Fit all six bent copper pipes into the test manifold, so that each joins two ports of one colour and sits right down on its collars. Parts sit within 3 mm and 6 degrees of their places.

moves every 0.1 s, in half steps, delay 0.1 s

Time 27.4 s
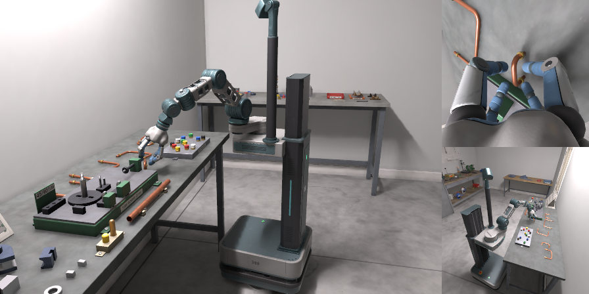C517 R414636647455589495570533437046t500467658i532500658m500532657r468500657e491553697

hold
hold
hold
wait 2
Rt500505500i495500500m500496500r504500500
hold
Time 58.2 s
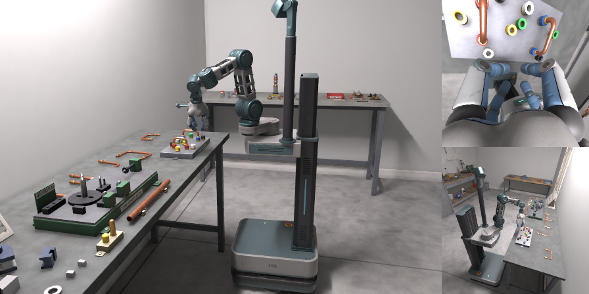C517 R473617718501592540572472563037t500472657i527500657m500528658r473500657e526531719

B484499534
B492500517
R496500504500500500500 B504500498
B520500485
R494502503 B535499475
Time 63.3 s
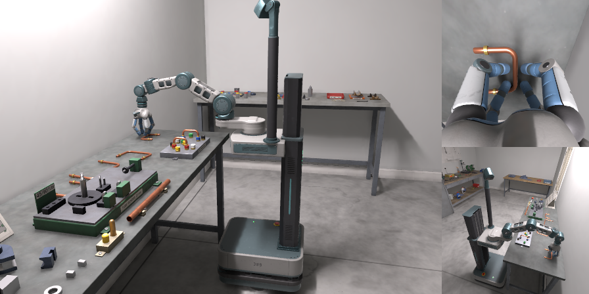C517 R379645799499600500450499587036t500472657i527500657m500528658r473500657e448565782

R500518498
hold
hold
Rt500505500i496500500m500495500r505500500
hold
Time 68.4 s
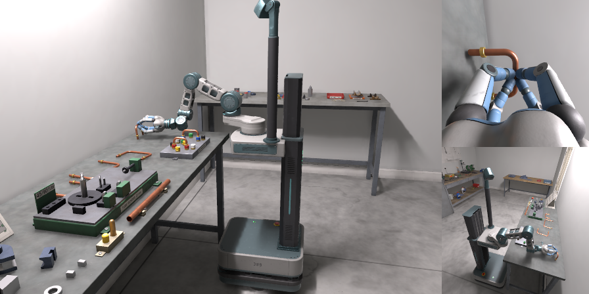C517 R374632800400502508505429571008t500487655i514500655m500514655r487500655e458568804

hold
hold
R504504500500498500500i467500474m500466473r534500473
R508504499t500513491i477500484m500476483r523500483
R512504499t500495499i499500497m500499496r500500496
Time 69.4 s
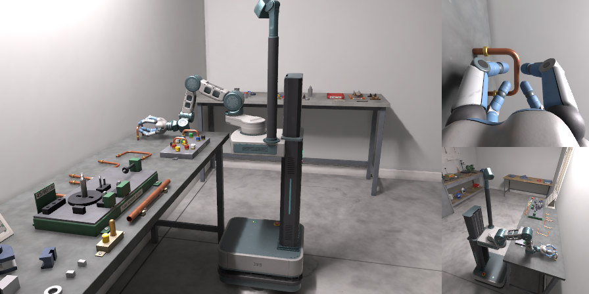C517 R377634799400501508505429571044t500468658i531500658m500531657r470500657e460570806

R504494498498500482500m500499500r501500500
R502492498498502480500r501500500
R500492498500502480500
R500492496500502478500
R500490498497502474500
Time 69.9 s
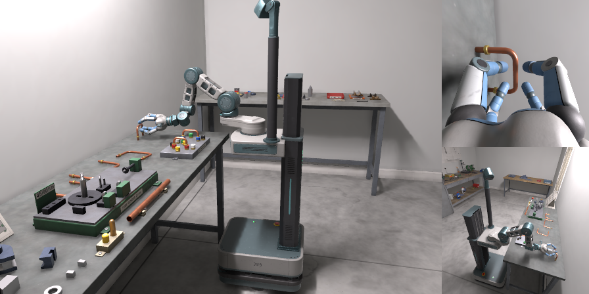C517 R378632799402516508494430571046t500467658i533500658m500533658r468500658e460557802

R500490500497502470500
R500490502496502466500
R499488506496502464500
R497488506498502462500
R494490505498502462500
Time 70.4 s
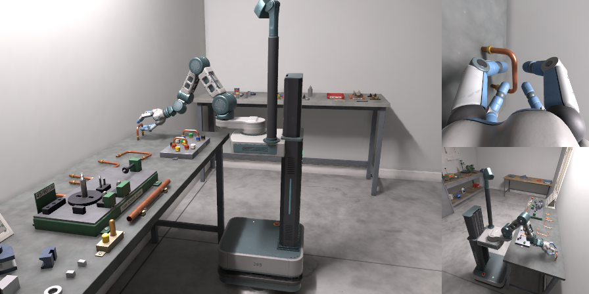C517 R377630799410542507476436573046t500467658i533500658m500533658r468500658e471542785

R492492503498502462500
R492492503498502462500
R492492499496500462500
R492494499496500462500
R490498499496500462500
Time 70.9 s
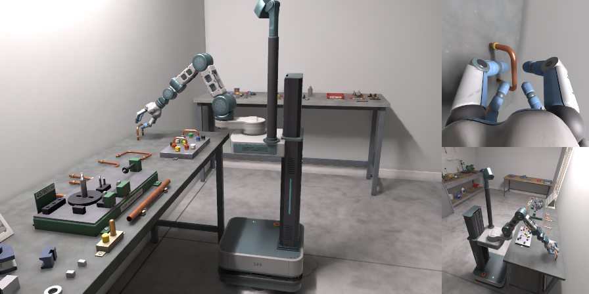C517 R376628799429571507457450575046t500467658i533500658m500533658r468500658e475538777

R488498499496500462500
R488500501498500460500
R490504501498500460500
R490506499496500462500
R490506501496500466500
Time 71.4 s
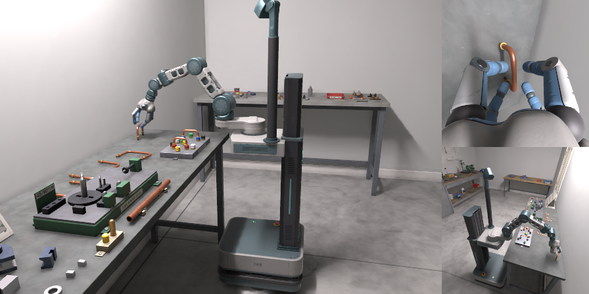C517 R374628799459591504443471577046t500467658i533500658m500533658r468500658e465544778

R490510501497500474500
R492514501498500482500
R496510502499500490500
R500502500
hold
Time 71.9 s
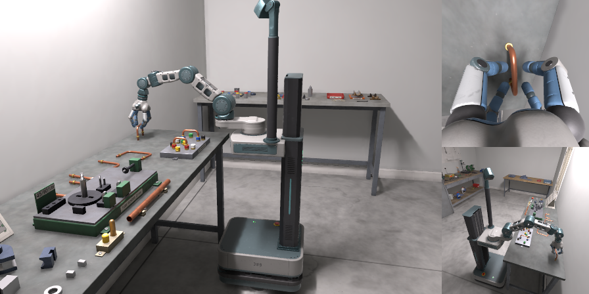C517 R372631800480598502438486577046t500467658i533500658m500533658r468500658e454555780

hold
Rt500506500i495500500m500495500r505500500
hold
Rt500506500i495500500m500495500r505500500
Rt500506500i495500500m500495500r505500500
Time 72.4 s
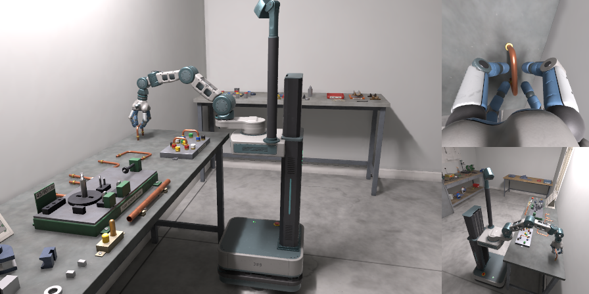C517 R372631800480598502438486577039t500472658i530500658m500530658r471500658e455555780

Rt500506500i495500500m500495500r505500500
Rt500506500i495500500m500495500r505500500
Rt500506500i495500500m500495500r505500500
Rt500506500i495500500m500495500r505500500
Rt500501500i495500500m500499500r505500500
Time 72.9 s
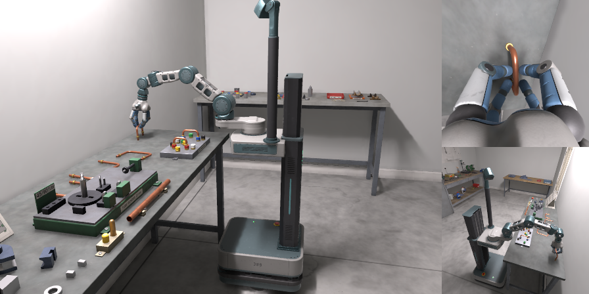C517 R372631800479598502438486577024t500480658i523500658m500523658r478500658e455555780

Rt500500499i499500500r505500500
Rr503500500
Rt500508497i492500496m500491496r506500496
Rt500512495i484500492m500484493r512500493
Rt500515494i479500490m500479490r517500490
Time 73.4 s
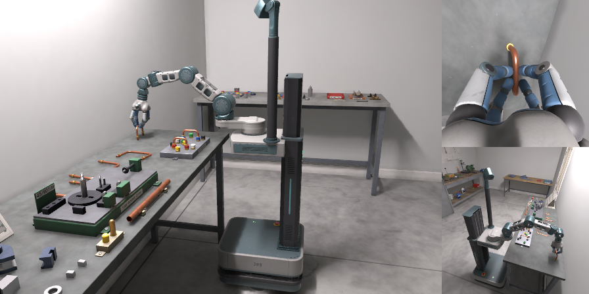C517 R372631800479598502438486577021t500482657i521500658m500522658r482500658e455555780

R500496500t500513494m500481491r517500491
R500478500i481500490m500482491
R502454498m500483491
R511432489
R522422477
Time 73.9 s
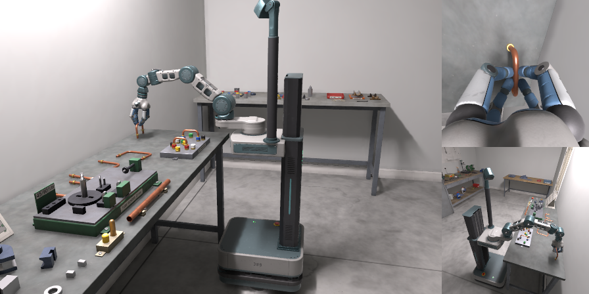C517 R373627799479598502438486577016t500484657i519500657m500519657r483500657e455554780

R537422456500502500500
R555430436500504500500
R570442420500504500500
R575456413500504498500
R577470411500506498500
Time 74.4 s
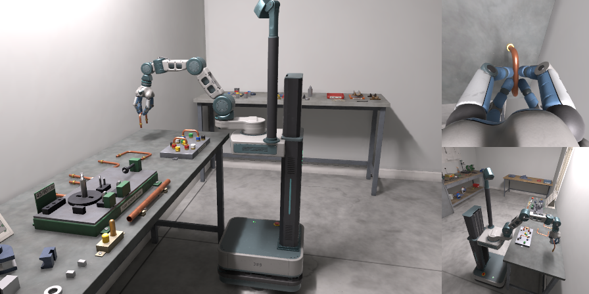C517 R384608786478598502440485578016t500484657i519500657m500519657r483500657e469541771

R578478409500506498500
R582484408500504498500
R581488411500504498500
R578492409500506498500
R580496407500506498500
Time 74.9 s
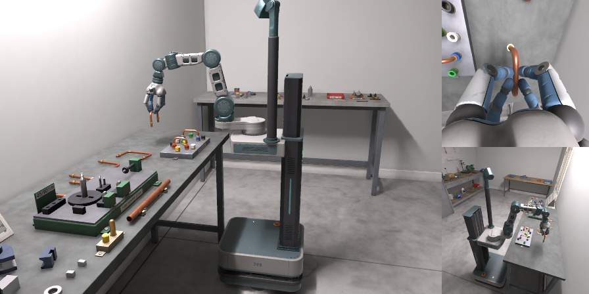C517 R405602762479598503444485581016t500484657i519500657m500519657r483500657e491531757

R582500406502504498500
R580502409500504498500
R578506409500506498500
R579510411500506498500
R573516413500504498500
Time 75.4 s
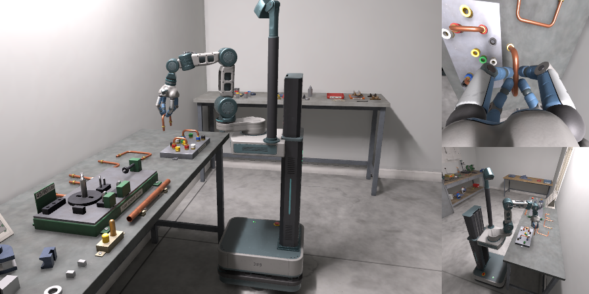C517 R427602737479598504448485584016t500484657i519500657m500519657r483500657e511530748

R566522422500504498500
R555530436
R543534451500502500500
R527538471
R513536487i481499490m501483492r516499492
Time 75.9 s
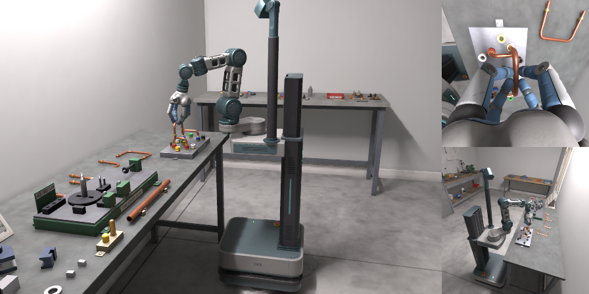C517 R444609718479598505451485586016t500484657i519500657m500519657r483500657e520531744

R504524496
R500510498
R500502500i481499490m501483492
Ri481499490m501483491r516499491
Ri481499490m501483491r516499491
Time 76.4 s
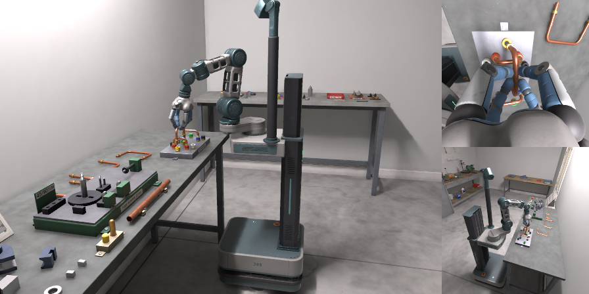C517 R445615716480598505451485586017t500484657i519500657m500519657r483500657e520531743

Ri481499490m501483491r516499491
R502500500i481499490m501483492r516499492
R506500495500500502500i481499490m501483492r516499492
R509500491498500504500i481499490m502483492r516499492
R507504493498500504500i481499490m502483491r516499491
R504510498i481499490m502483491r516499491
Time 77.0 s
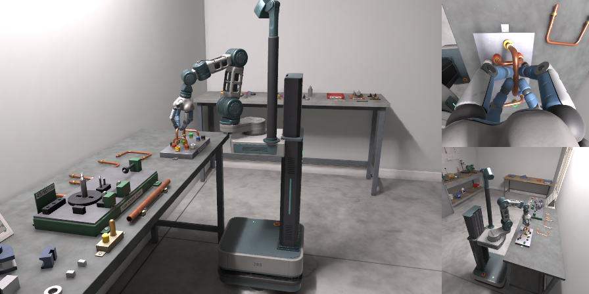C517 R446615715478597505451485586017t500484657i519500657m500519657r483500657e521531744

R500514500i481499489m502483491r516499491
R500514500i481499489m502483491r516499491
R500512502i481499489m502483491r516499491
R500510502i481499490m502483491r516499491
R500506500i481499490m502483491r516499491
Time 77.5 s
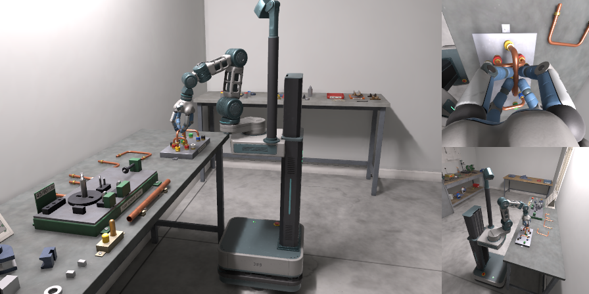C517 R447619715477597505451485586016t500484657i519500657m500519657r483500657e521531743

Ri481499490m502483491r516499491
Ri481499490m502483491r516499491
Ri481499490m502483491r516499491
R500500500i481499490m502483491r516499491
R500508500i481499490m502483491r516499491
R500516500i481499490m502483491r516499491
R500518500i481499490m502483491r516499491
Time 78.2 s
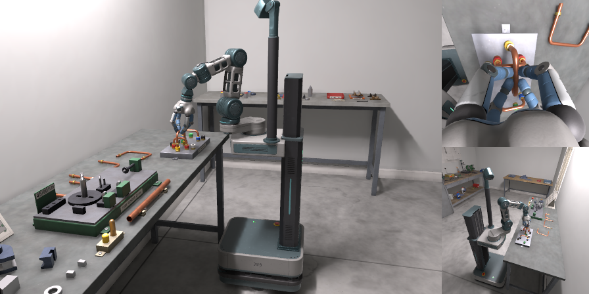C517 R447620714477597505451485586016t500484657i519500657m500519657r483500657e520531743

R500516502i481499490m502483491r516499491
Ri481499490m502483491r516499491
R500502500i481499490m502483491r516499491
Ri481499490m502483491r516499491
Ri481498490m502483491r516498491
R502502500t500509496i485499493m502487494r512499494
R502500500t500503499i495500498m501496498r504500498
Rt500499500i501500500m500501500r499500500
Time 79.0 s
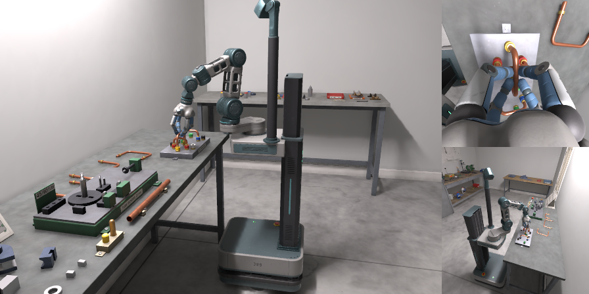C517 R446623715477597505451485586017t500484657i519500657m500519657r483500657e519530742

R500498500t500497500i503500500m500503500r497500500
R502494500t500495500i505500500m500505500r495500500
R504476500t500489500i509500500m500509500r490500500
R508456499t500490499i508500499m500508500r491500500
R510442499t500495500i503500500m500503500r495500500
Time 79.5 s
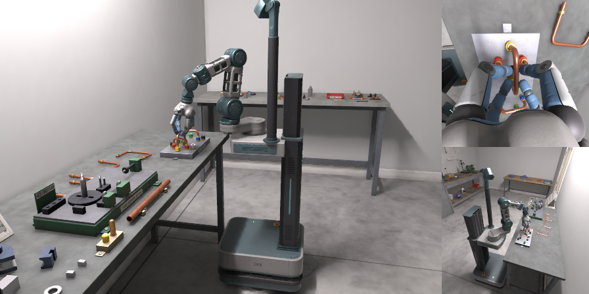C517 R447621714478597505451485586029t500477658i525500658m500525658r477500657e520531743

R508442497m500499500
R504462498t500501500
R502488500i499500500
hold
hold
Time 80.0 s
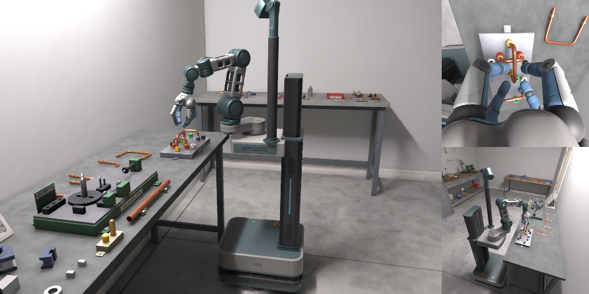C517 R449610714477597504451485586036t500472657i528500658m500528658r472500657e525532745

B500500501
B498500506
B495500515
B491500526
B487500536
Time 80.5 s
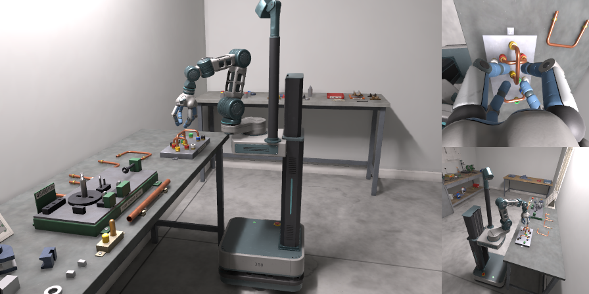C517 R451610711477597504449485584036t500472657i528500658m500527658r472500657e526532744

B483499545
R502498498 B480499554
B477499561
B475498567
B474498573
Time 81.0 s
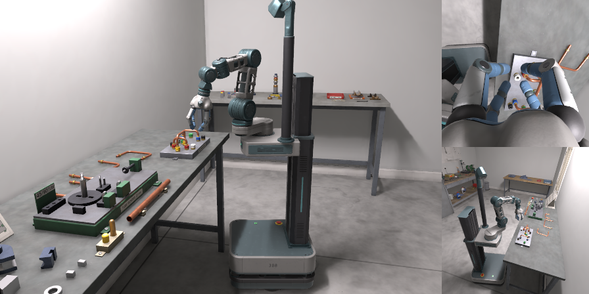C517 R473610689477597500433485573036t500472657i528500658m500527658r472500657e538532737

B472498576
B471498577
B470497579
B470497579
B471497576
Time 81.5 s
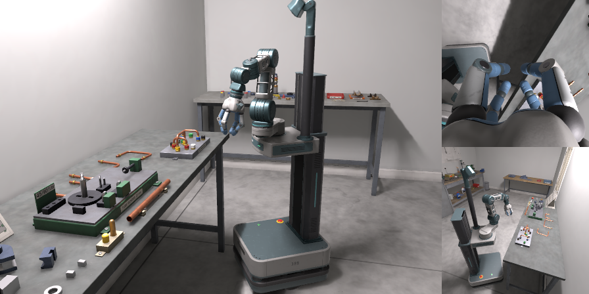C517 R514610665478597493415485550036t500472657i528500658m500527658r472500657e561532730

B473498572
B474498567
B476498562
B479498556
B482498547
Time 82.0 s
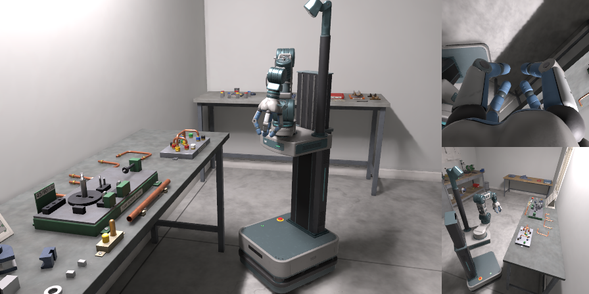C517 R555610654481597487405484525036t500472657i528500658m500527658r472500657e584532730

B485499538
B488499529
R496500500 B492499521
B496499511
B500499505
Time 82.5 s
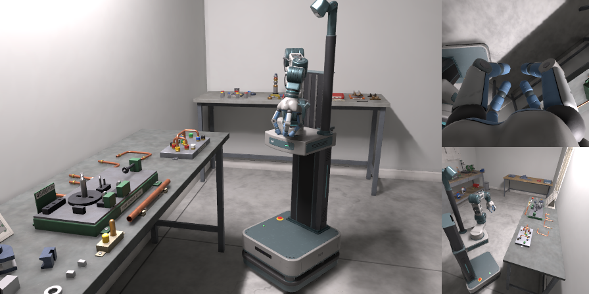C517 R574610653482597485402484514036t500472657i528500658m500527658r472500657e595532732

B505499508
B511499517
B516499527
B521500537
R502500500 B526500545
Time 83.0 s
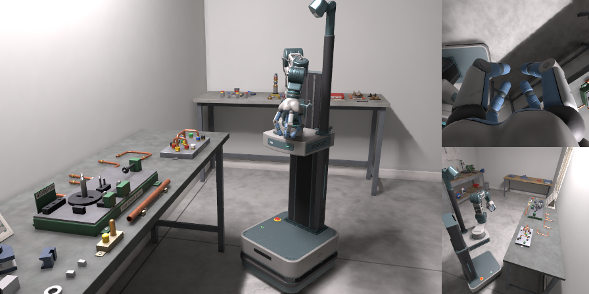C517 R575610648483597484402485509036t500472657i528500658m500527658r472500657e593532729

B530501552
B534501560
B539502567
B543503572
B545503576
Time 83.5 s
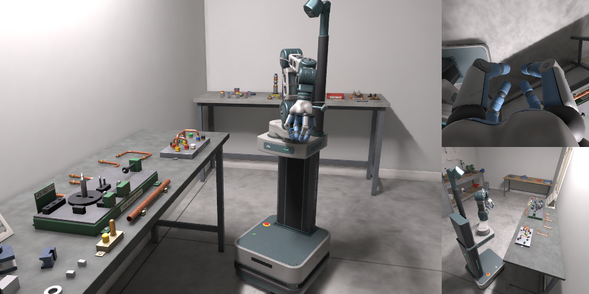C517 R587610631487597481402485489036t500472657i528500658m500527658r472500657e588532715

R502500500 B547504578
B550505581
B552505583
B552505581
B552505581
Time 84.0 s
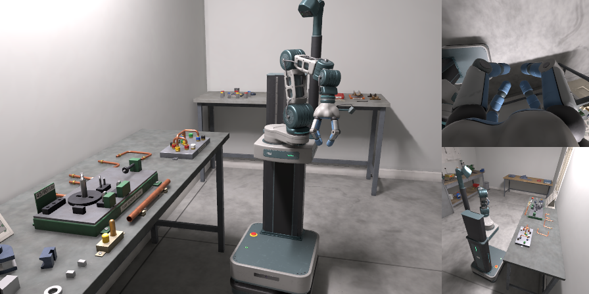C517 R610610611493597478410485460036t500472657i528500658m500527658r472500657e586532692

B552505581
B552505578
B550505575
B548505571
B545504567
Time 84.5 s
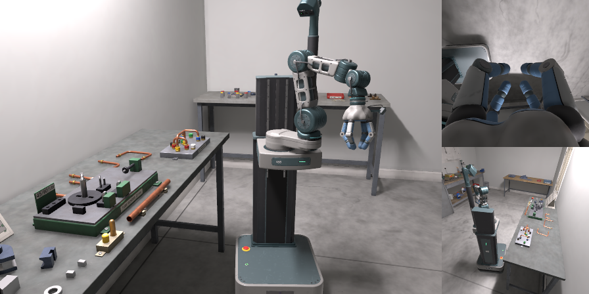C517 R639610598500597477427485434036t500472657i528500658m500527658r472500657e592532668

B543504561
R498500500 B539504557
B535503551
B531503543
B527502537
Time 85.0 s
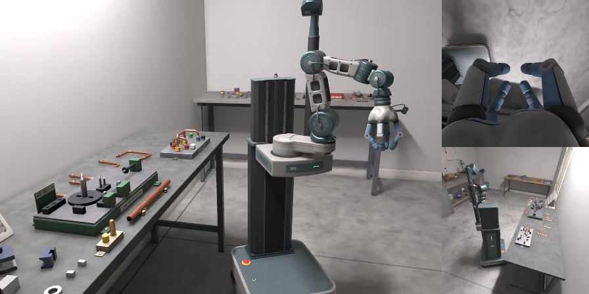C517 R663610594506597478444485419036t500472657i528500658m500527658r472500657e601532650

B522502530
B516502522
R498500500 B511502515
R498500498 B506502508
B502502502
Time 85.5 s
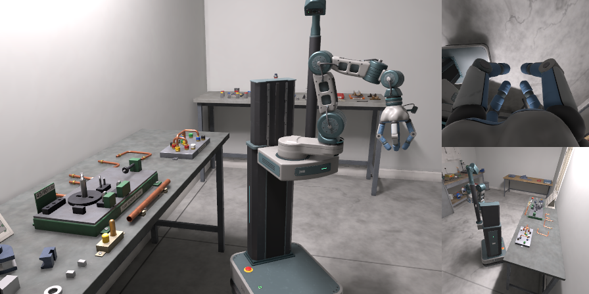C517 R673610594508597478453485413036t500472657i528500658m500527658r472500657e607532642

B501502497
B503501492
B506501485
B509501478
B511501471
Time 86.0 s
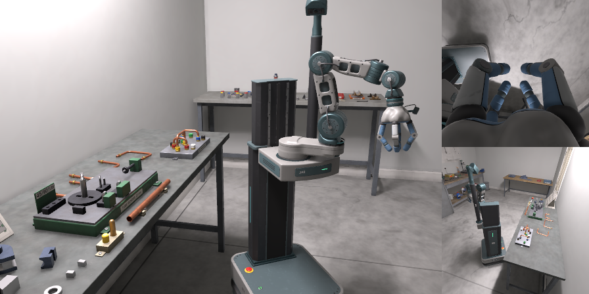C517 R672610589507597478450485415036t500472657i528500658m500527658r472500657e607532640

B512501464
R498500498 B514501457
B517501452
B519500445
B521500438
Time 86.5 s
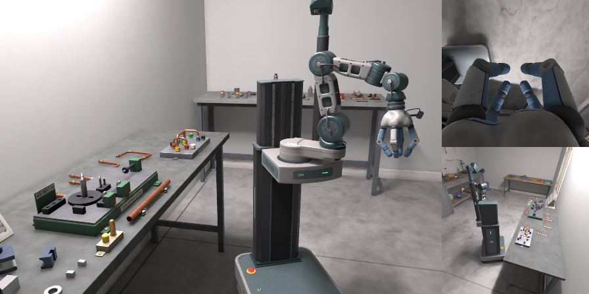C517 R663610570504597477440485421036t500472657i528500658m500527658r472500657e606532630

B522499434
B524499430
B526499426
B527498422
R498500498 B528498416
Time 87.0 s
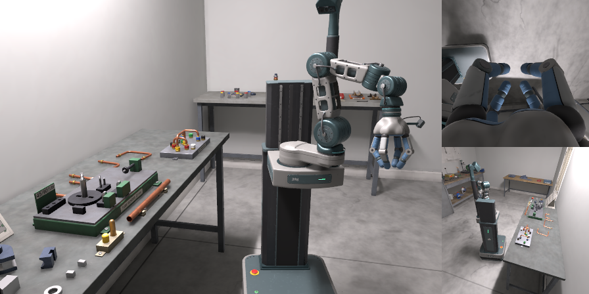C517 R643610541499597477424485437036t500472657i528500658m500527658r472500657e600532613

B530497415
B531497414
B532497412
B532496412
B533496410
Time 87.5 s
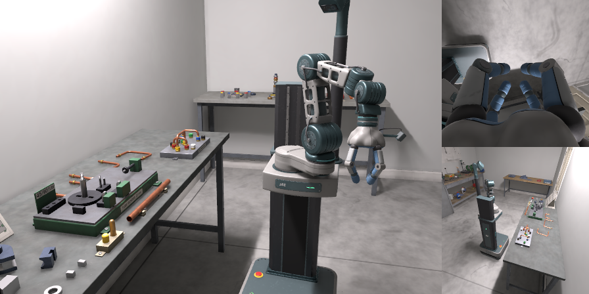C517 R606610511493597478409485462036t500472657i528500658m500527658r472500657e587532592

B534496411
B534496413
B534496413
B534495413
B534495414
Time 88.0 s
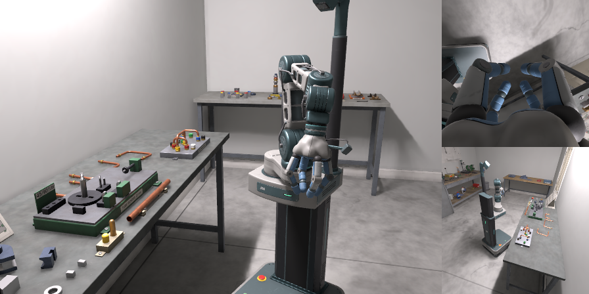C517 R557610492486597482401485494036t500472657i528500658m500527658r472500657e566532575

B533495418
B533496422
B533496423
B532496424
B531496425
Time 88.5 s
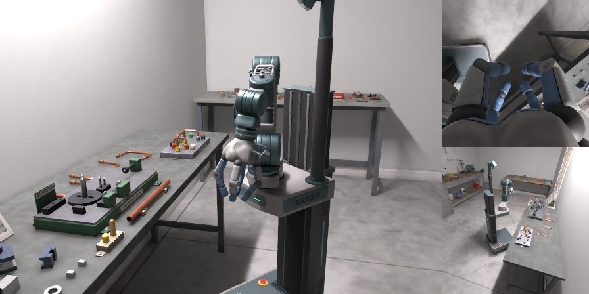C517 R505610490481597488405485526036t500472657i528500658m500527658r472500657e540532565

B530496429
B529496432
B527496435
B526497438
R502498500 B525497443
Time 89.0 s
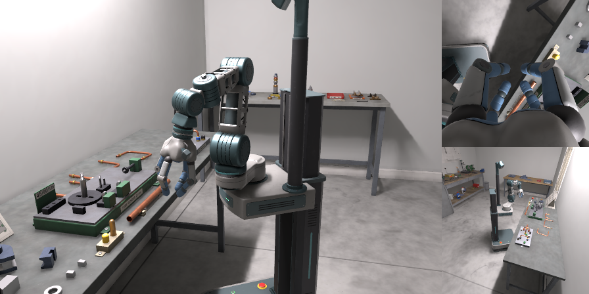C517 R460610502478597494416485553036t500472657i528500658m500527658r472500657e515532564

B523497447
B522497451
B520497455
B518498461
B516498465
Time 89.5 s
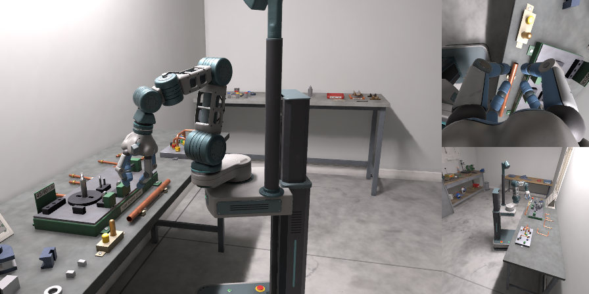C517 R430610519477597498430485570036t500472657i528500658m500527658r472500657e496532569

B514498469
R500500500 B512498472
B511498477
B508498481
B506498486
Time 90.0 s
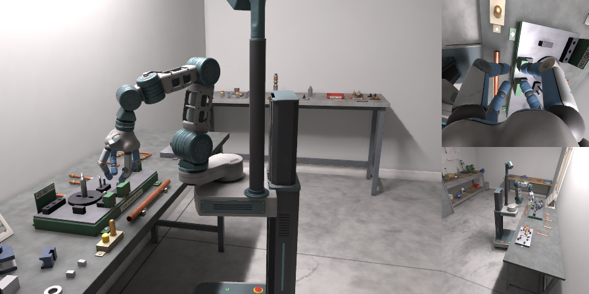C517 R414610532477597501439485578036t500472657i528500658m500527658r472500657e486532573

R504500498 B504498489
B502498493
hold
hold
hold
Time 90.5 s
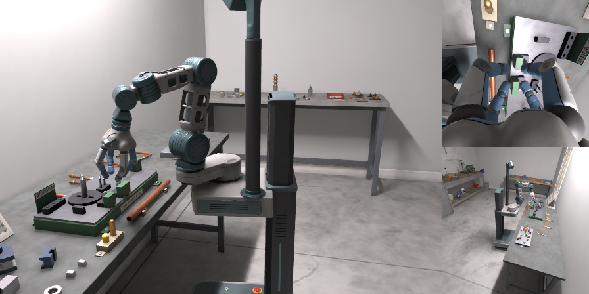C517 R412610534477597502441485579036t500472657i528500658m500527658r472500657e483532574

hold
hold
hold
hold
hold
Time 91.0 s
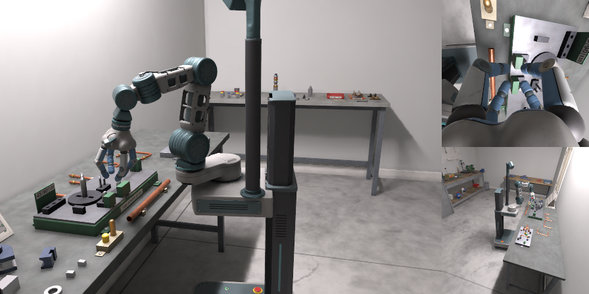C517 R412610535477597502441485580036t500472657i528500658m500527658r472500657e483532574

R487478507502492502500 B500500500
R472460517502482504500
R449462532507470505500
R430474544509458507500
R419484549511450507500
